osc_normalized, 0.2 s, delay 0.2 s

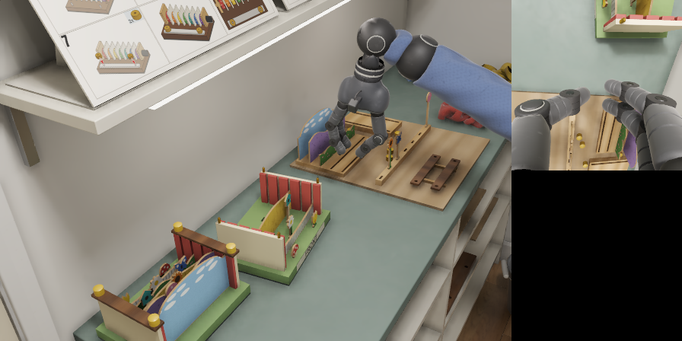R 656 -721 974, 13 -11 -99, 73 -66 17, 18, tips 0 -21 176, 15 20 178, -15 19 178. Base. Camera 1037 319 1595, -12 -84 -52, -98 19 -7

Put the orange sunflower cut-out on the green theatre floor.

[-0.249, -0.162, -0.013, 0.012, 0.028, -0.033, 0.76, 0.000, 0.000, 0.000, 0.000, 0.000, 0.000, 0.000, 0.000, 0.000, 0.000, 0.000, 0.000]
